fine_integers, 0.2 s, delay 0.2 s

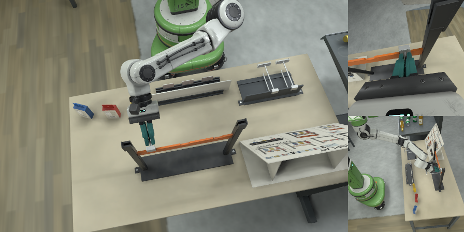R 970 -319 1026, 78 -1 -62, -1 -100 0, 8. Base. Camera 1240 -252 1842, -38 3 -92, 19 98 -5
97037,-31867,102633,28261,-147,13608,801,0,0,0

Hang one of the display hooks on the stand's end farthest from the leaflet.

97050,-31827,100786,28273,-143,13601,27,2,2,-1
